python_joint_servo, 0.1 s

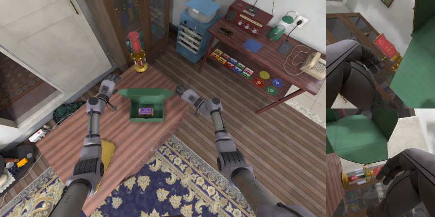R joints 18 9 61 104 -47 -142, 629 -161 151, 84 22 -50, 12 81 57, 50, tips 15 14 124, 23 79 125, 5 79 125, -14 79 122, -35 80 109. L joints 23 10 65 82 -26 -83, 695 246 189, 68 -17 -72, -64 34 -69, 66, tips 15 -6 124, 24 -87 126, 5 -87 126, -14 -87 122, -37 -87 110. Torso joints 688. Base. Camera 216 -5 925, 36 -3 -93, -9 -100 0
right.servo_j([0.321, 0.156, 1.058, 1.821, -0.812, -2.486])
right.gripper.move(0.050)
right.move_thumb(0.015, 0.014, 0.124)
right.move_index(0.023, 0.079, 0.125)
right.move_middle(0.005, 0.079, 0.125)
right.move_ring(-0.014, 0.079, 0.122)
right.move_little(-0.035, 0.080, 0.109)
left.servo_j([0.398, 0.176, 1.131, 1.439, -0.445, -1.445])
left.gripper.move(0.066)
left.move_thumb(0.015, -0.006, 0.124)
left.move_index(0.024, -0.087, 0.126)
left.move_middle(0.005, -0.087, 0.126)
left.move_ring(-0.014, -0.087, 0.122)
left.move_little(-0.037, -0.087, 0.110)
torso.move(0.688)
base.move(0.000, 0.000, 0.000)

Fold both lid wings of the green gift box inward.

right.servo_j([0.320, 0.145, 1.065, 1.806, -0.806, -2.479])
right.move_middle(0.005, 0.080, 0.125)
left.servo_j([0.395, 0.165, 1.138, 1.417, -0.441, -1.433])
left.gripper.move(0.065)
left.move_thumb(0.015, -0.007, 0.124)
left.move_index(0.024, -0.086, 0.125)
left.move_little(-0.036, -0.087, 0.110)
